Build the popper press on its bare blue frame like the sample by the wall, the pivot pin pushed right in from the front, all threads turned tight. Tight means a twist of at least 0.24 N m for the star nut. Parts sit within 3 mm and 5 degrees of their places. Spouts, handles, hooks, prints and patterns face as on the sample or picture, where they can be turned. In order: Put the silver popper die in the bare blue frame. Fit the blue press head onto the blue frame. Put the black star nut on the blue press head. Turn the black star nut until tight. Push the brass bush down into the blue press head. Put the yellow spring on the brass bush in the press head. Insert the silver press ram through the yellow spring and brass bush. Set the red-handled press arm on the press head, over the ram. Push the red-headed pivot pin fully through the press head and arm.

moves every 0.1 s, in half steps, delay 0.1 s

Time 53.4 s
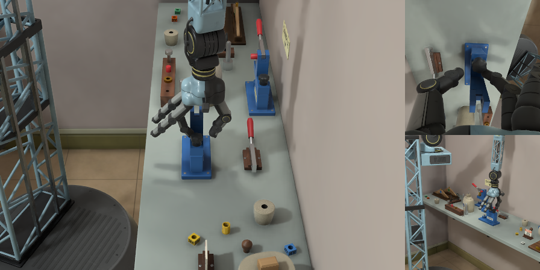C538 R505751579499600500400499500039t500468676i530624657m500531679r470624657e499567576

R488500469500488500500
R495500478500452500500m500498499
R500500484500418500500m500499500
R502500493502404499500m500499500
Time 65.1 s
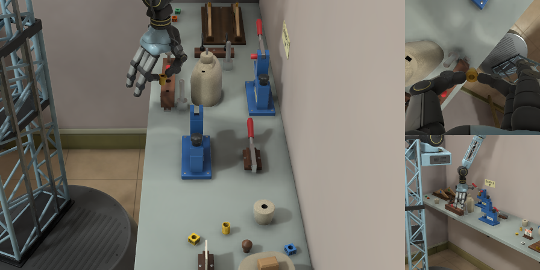C538 R475752646500600500416500446022t500475658i530601674m500520660r470595677e511576621

R536484401500518500500
R538486404500518500500e480468421
R545490406500518500500
R552496409498518501500
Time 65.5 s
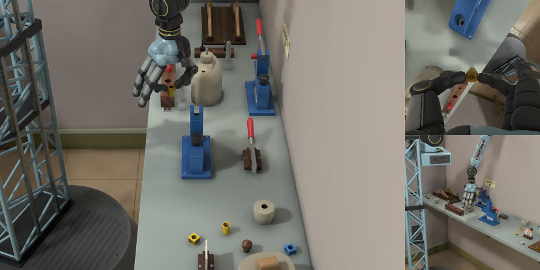C538 R483748622500600500409500458022t500475658i530601674m500520660r470595677e507569600

R558504419500518500500
R562512437499518498500
R556516457499514498500
R543516480500510500500
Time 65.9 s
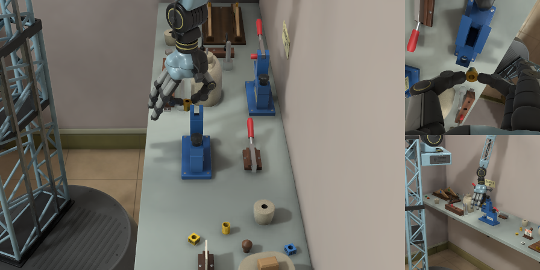C538 R496749606500600500404500471022t500475658i530601674m500520660r470595677e504566590

R526512494498506501500
R510506497497504500500
hold
hold
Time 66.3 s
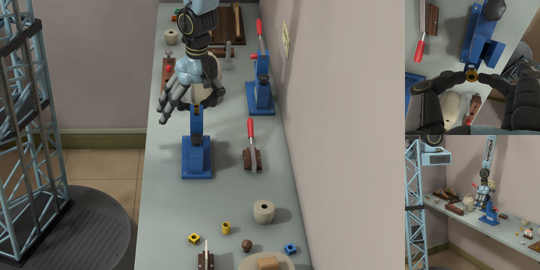C538 R500751604500600499403500475022t500475658i530601674m500520660r470595677e505568593

hold
R500502500502500499500
R502506499
R500510497
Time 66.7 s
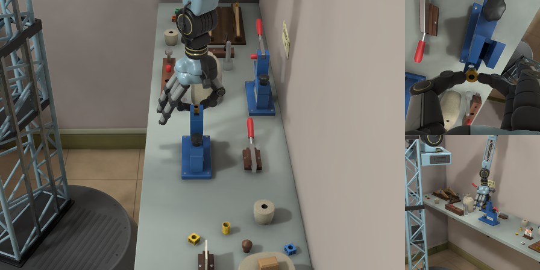C538 R500752604500600500403500475022t500475658i530601674m500520660r470595677e505568591

R500510500
R500510500
R500510500
R499512498
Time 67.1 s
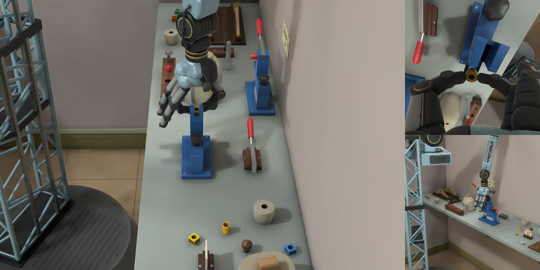C538 R501754604500600500403500475022t500475658i530601674m500520660r470595677e505570590

R498512501
R500498500
hold
hold
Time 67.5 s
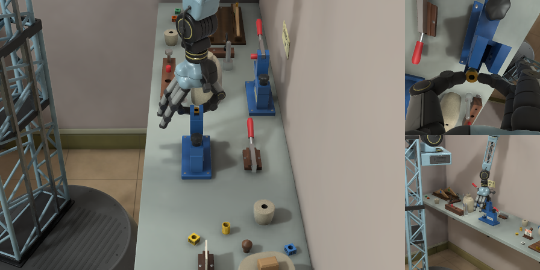C538 R501754604501600500403501475022t500475658i530601674m500520660r470595677e505571590

hold
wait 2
R497502500500502500500m500496499
Rt500501499m500498499
Rt500499500m500500499
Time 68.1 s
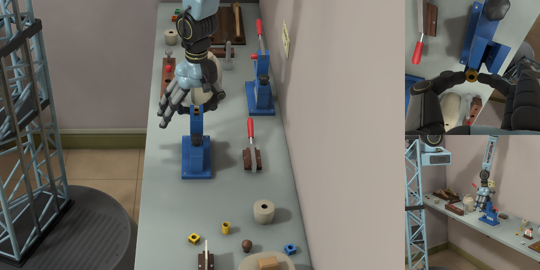C538 R501754604501600500403501475022t500475658i530601674m500520660r470595677e505571590

R500500500500498500500m500501500
Rt500499500
R500498500t500499500m500501500
R500488500t500498500m500502500
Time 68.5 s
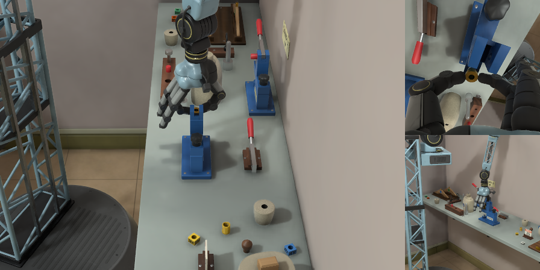C538 R501754604501600500403501475024t500474658i530601674m500521660r470595677e505571590

R499478498
R499482498t500499500i500507496m500502500r500509496
Rt500501500i500513491r500517491
Ri500517488r500517490
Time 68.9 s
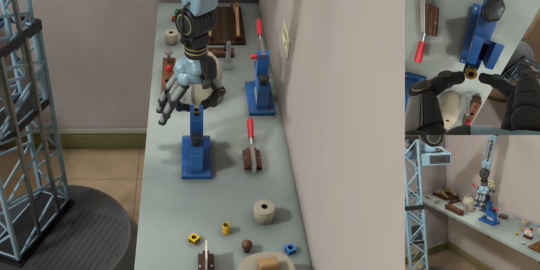C538 R500751604501600500403501475028t500472657i530602673m500523660r470597676e504568590

Ri500515488r500514491
Rt500502500i500512490m500498500r500516488
Rt500505500m500495500
R500500500500498500500i500504497
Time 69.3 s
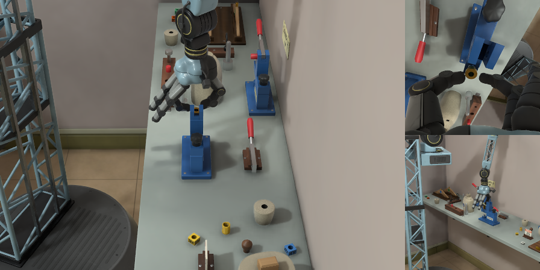C538 R500751604501600500403501475027t500473657i530619661m500524660r470615665e504568590

Rt500504500m500495500
R500500500500502500500t500503500m500495500
Rt500503500m500495500
Rt500503500m500495500
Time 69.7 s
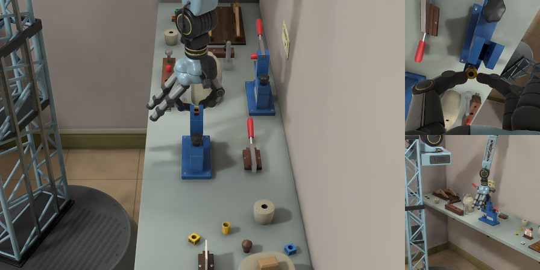C538 R500751604501600500403501474017t500478658i530625657m500518660r470623659e504568590

Rt500504500m500495500
Rt500504500m500495500
Rt500504500m500495500
Rt500504500m500495500
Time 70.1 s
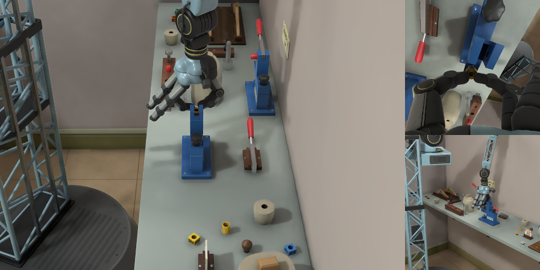C538 R500751604501600500403501475006t500482658i530625657m500511660r470623659e504568590

R500502500t500505500
R500506500t500505500
R500510500t500505500
R500510500t500502499
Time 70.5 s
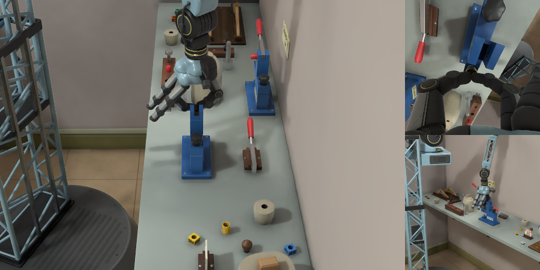C538 R500752604501600500403501475000t500486658i530625657m500507660r470623659e505568590

R500512500t500505496i500497503m500489494r500500499
R500516500t500512492i500493506m500478486r500497502
R500518500t500517488i500493506m500471478r500494505
R500518500i500492506r500494505
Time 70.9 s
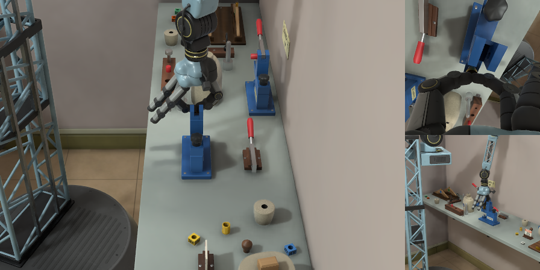C538 R501753604501600500403501475000t500489656i530622659m500506658r470619662e505570589

R500520500t500516490i500492506m500473481r500495504
R497522500i500492506r500496503
R497524500500500500500i500492505r500496503
R499528498i500492505
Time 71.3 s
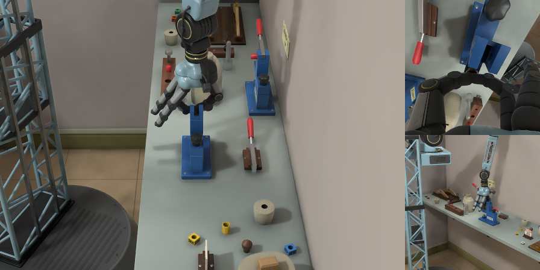C538 R501754604501600500403501475000t500489655i530612667m500505657r470611668e505571589

R499530498i500493504r500498501
R498530501i500492504
R500530500t500516492m500474483
R498530501i500494503r500497502
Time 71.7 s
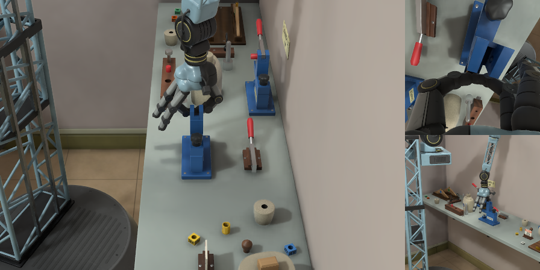C538 R501756604502600500403502475000t500489654i530603673m500505656r470608670e505573587

R497530500i500494503r500495503
R497530500
R500500500r500498501
Rt500515493r500498501
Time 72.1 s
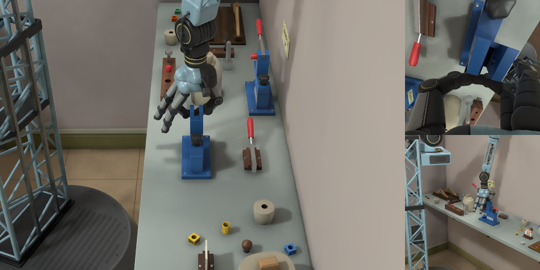C538 R501758604502600500403502475000t500489654i530596676m500505656r470604673e506575587

Rt500516491m500473482r500498501
Rr500498501
Rm500473481r500498501
Rr500498501
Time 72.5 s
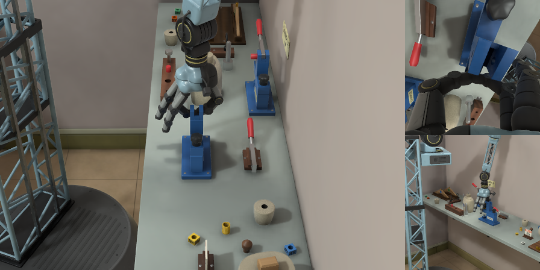C538 R501757604501600500403501475000t500489656i530595676m500505658r470602674e506574588

R496496501
R496480501r500498501
R498462501
R501454502
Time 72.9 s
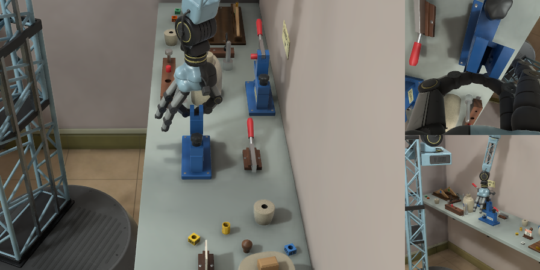C538 R500757604501600500403501475000t500489656i530595676m500505658r470600674e505573588

R500464500r500499500
R502482499
Rr500499500
Rr500497501
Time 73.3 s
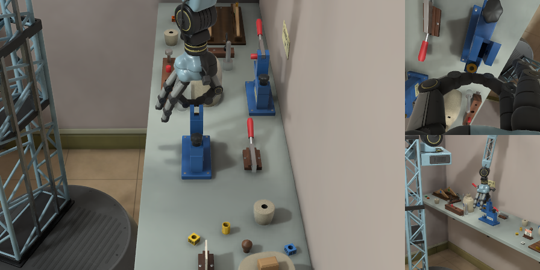C538 R501748604501600500403501475000t500489656i530595676m500505658r470598675e503565590

Rt500513492i500494502m500477484r500493503
Rt500507496i500496502m500484489r500495502
Rt500495510i500506497m500499507r500505498
Rt500461524i500517491m500539524r500519490
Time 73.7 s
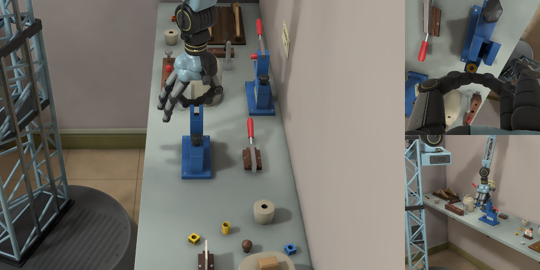C538 R501748604501600500403501475000t500488657i530591678m500505659r470593677e503565590

Rt500432522i500522488m500565524r500523487
Rt500430509i500522487m500572510r500518488
Rt500450496i500517487m500547497r500512490
Rm500528493r500509492
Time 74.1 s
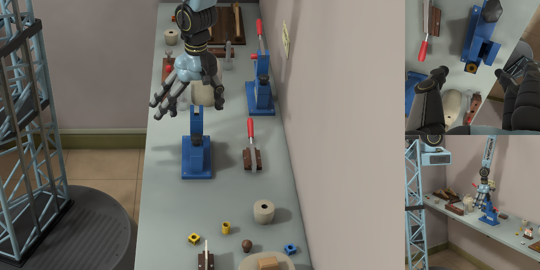C538 R501748604501600500403501475110t500431683i530614666m500564685r470615665e503565590

Rt500489496m500513496r500507494
Rt500495498
R501500492t500501499i500506495m500498499
R505502475500502500500t500506500m500494500
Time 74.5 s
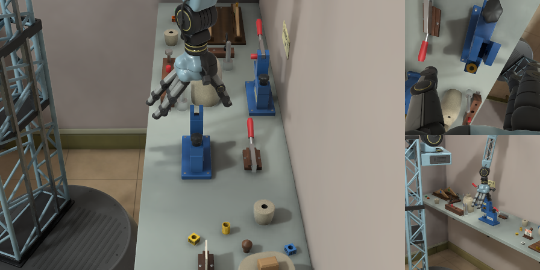C538 R501748604501600500403501475152t500407676i530619662m500591679r470624657e503565590

R510506456500506500500t500509500m500491500
R514510442500510500500t500511499m500490499
R517510435500512500500t500510499m500490499
R516510431501512502500t500509499m500490499
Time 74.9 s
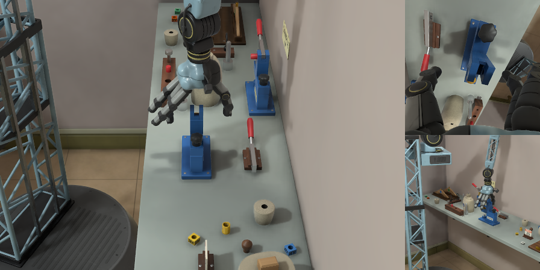C538 R503750594501600500402501480137t500419676i530624657m500578678r470624657e502566585

R517510429501510502500t500507500m500490500
R516510431498510501500t500506500m500490500
R515510433498512501500t500507500m500489500
R517510432500512500500t500507500m500489500
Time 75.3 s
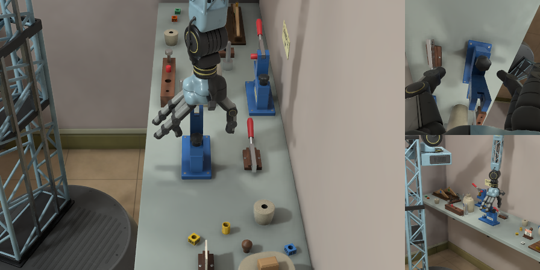C538 R506752581500600500401500487118t500426676i530624657m500567678r470624657e500567579

R517510429500512500500t500508500m500489500
R516510431500512500500t500508500m500489500
R517510432498512501500t500509500m500489500
R517510432498510501500t500509500m500489500
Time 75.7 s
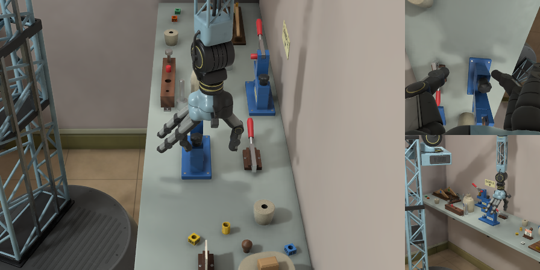C538 R509754564499600500400499497093t500436676i530624657m500552678r470624657e499570573

R516510431500510500500t500509500m500489500
R516510431500512500500t500509500m500488500
R516512431500512500500t500509500m500488500e498522481
R517512432498512501500t500509500m500488500e499526483
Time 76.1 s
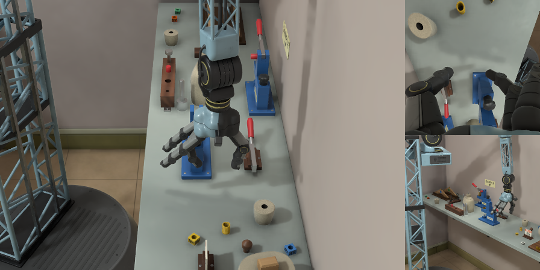C538 R513756549498600501400498506070t500445676i530624657m500538678r470624657e499574570

R517514432498510501500t500510500m500489500e499528483
R516514431498510501500t500511500m500495500
R514516432500512500500t500512500m500496500
R515518433500512500500t500512500
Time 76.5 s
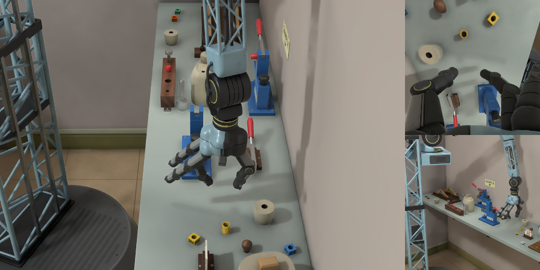C538 R516759535497600501401497514048t500457676i530624657m500528678r470624657e499580567

R515522433500512500500t500512500
R515526436498512501500t500503499m500496499
R513530446498510501500t500510497i500498502m500483495r500496504
R509530464500508500500t500503500i500500499m500501500r500501500
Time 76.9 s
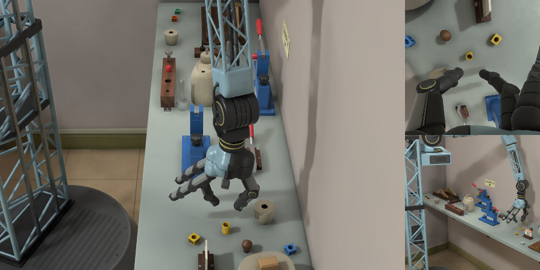C538 R519763522497600501402496522035t500467676i530624657m500525678r470624657e499589564

R504524479t500504501m500505502
R501514492499502498500i500502498
Ri500503497
Rt500501500i500503497m500501500
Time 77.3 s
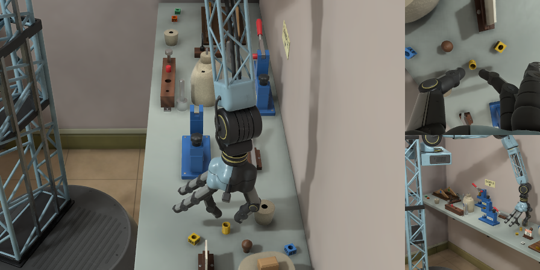C538 R520768517497600501403496525030t500472676i530621661m500525678r470624658e499596562

Ri500505496
R499504498
R496512495
R495522494
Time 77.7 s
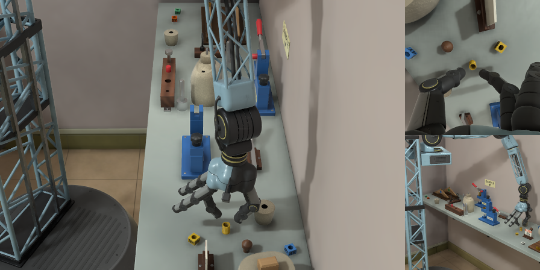C538 R520769517497600501403497525030t500472676i530622659m500525678r470624658e499596562

R497532497
R500536500
R500530500
R500520500
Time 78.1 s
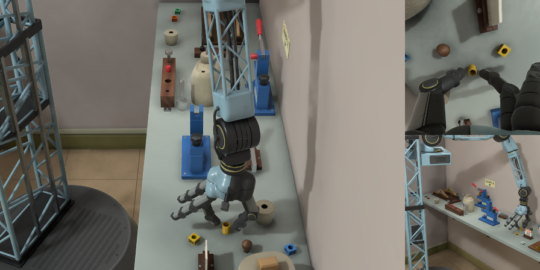C538 R519775516496600501403496525030t500472676i530623658m500525678r470624658e498602561

hold
hold
R498500501
hold
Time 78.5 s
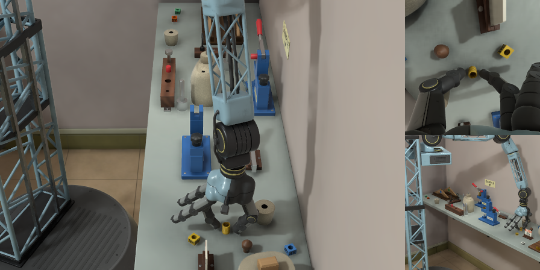C538 R519777516497600501403497525030t500472676i530623658m500525678r470624658e498604561

hold
R500500500500502500500t500502500i500501499m500498500r500501499
Rt500505500m500495500
Rt500506500m500495500
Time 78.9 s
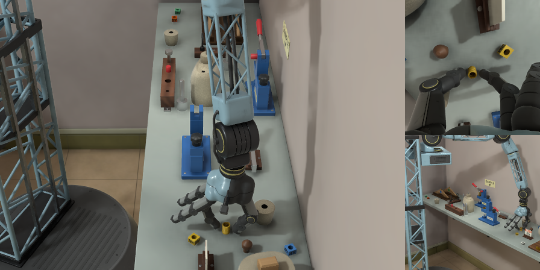C538 R519777516497600501403497526029t500472676i530623658m500525678r470624658e498604561

Rt500505500i500502498m500495500
Rt500505500m500495500
Rt500505500m500495500
Rt500502499m500497499
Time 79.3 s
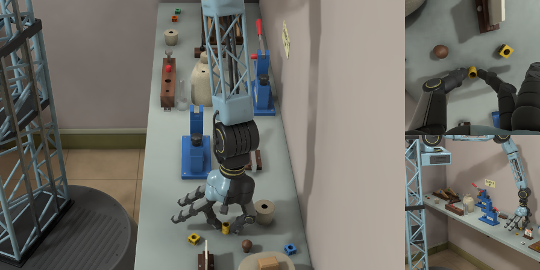C538 R519777516497600501404497526018t500478676i530622660m500519679r470623659e498604561

Rt500504498i500500499m500493497r500499501
R500500500t500505498i500495504m500490496r500494505
Ri500492506r500491507
R500496500t500507498i500493505r500491507
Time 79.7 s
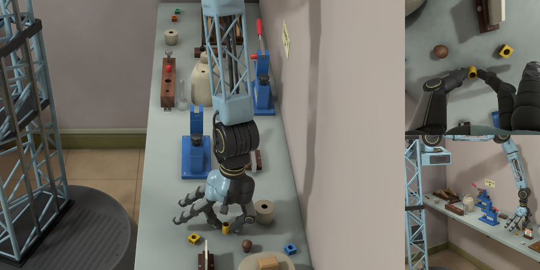C538 R519777516497600501404497526016t500479676i530618663m500518678r470621660e498604561

R500482500i500496503r500492506
R499462506r500492505
R496440521500498500500t500506498i500501499r500493505
R492426538500496500500r500494504
